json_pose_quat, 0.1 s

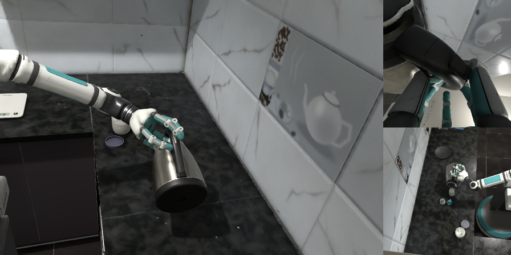R -43 -627 288, -68 -71 -19, -53 30 79, 38, tips 0 -8 141, 26 -13 145, 14 18 153, -30 39 148, -10 -5 147. Camera -779 -377 854, 78 -31 -55, -29 -95 12
{"arm": {"position": [-0.043, -0.627, 0.288], "rotation": [0.634, 0.591, -0.497, -0.043], "gripper": 0.038, "thumb": [0.000, -0.008, 0.141], "index": [0.026, -0.013, 0.145], "middle": [0.014, 0.018, 0.153], "ring": [-0.030, 0.039, 0.148], "little": [-0.010, -0.005, 0.147]}}

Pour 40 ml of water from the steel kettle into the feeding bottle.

{"arm": {"position": [-0.048, -0.626, 0.288], "rotation": [0.632, 0.589, -0.502, -0.036], "gripper": 0.023, "thumb": [0.000, 0.006, 0.131], "index": [0.026, -0.014, 0.144], "middle": [0.011, 0.015, 0.151], "ring": [-0.031, 0.039, 0.147], "little": [0.002, 0.000, 0.140]}}
